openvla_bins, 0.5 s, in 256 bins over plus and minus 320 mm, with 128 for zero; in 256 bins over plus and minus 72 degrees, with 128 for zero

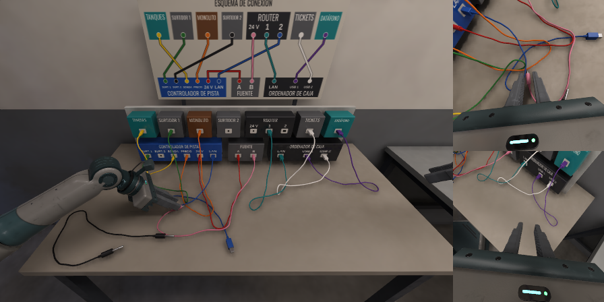R 550 63 498, -34 39 86, 81 -34 47, 30. L -184 188 676, 51 51 70, 47 52 -72, 22. Base. Head 0 36. Camera 589, 0 -81 -59

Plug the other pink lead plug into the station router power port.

128 128 128 128 128 128 60 128 132 131 128 128 128 43 128 128 128 128 128
